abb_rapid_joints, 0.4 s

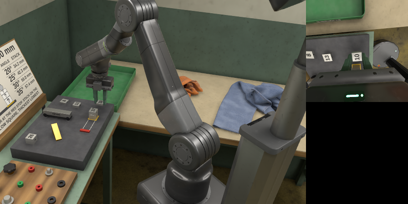R joints -9 47 77 0 56 56, 618 20 43, 0 0 -100, -73 -69 0, 29. Torso joints 498. Base. Camera -383 552 745, 65 -55 -52, -60 -80 8
MoveAbsJ [-8.9,46.8,76.7,-0.3,56.5,55.7], vmax, fine, tool0;
g_MoveTo 29.2;
Set_torso [497.6];
Set_base [0.0,0.0,0.0];

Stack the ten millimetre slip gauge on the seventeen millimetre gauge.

MoveAbsJ [-15.4,40.9,82.5,-0.4,56.7,62.6], vmax, fine, tool0;
g_MoveTo 0.5;
Set_base [0.1,-0.1,0.0];
